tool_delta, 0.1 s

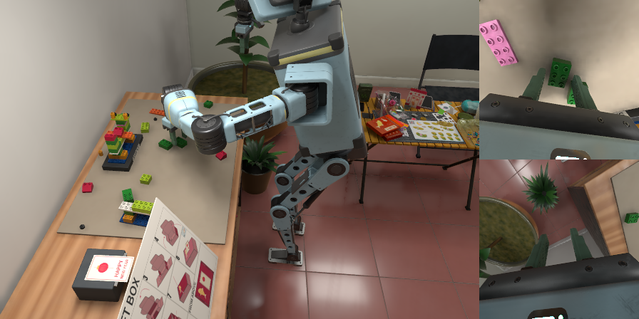R 32 761 1589, 0 100 0, -37 0 -93, 39. L -230 925 1117, 0 100 1, -60 0 -80, 47. Base. Camera 963, 1 68 73, 100 -1 0

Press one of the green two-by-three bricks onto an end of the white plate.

R500500500 L500500509
